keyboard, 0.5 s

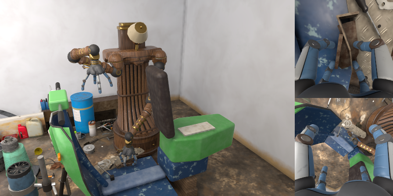R -387 571 1596, 0 100 1, 93 0 37, 195, tips 0 -110 179, 109 0 179, 0 109 179, -109 0 179. L -187 1365 1679, -7 100 -3, -95 -6 30, 90, tips 0 54 179, 51 0 179, 1 -55 179, -55 1 179. Camera 1390, 0 39 92, 100 0 0

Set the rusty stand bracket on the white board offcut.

L> x18 thumb 0 -14 0 index -14 0 0 middle 0 -1 0 ring -2 0 0
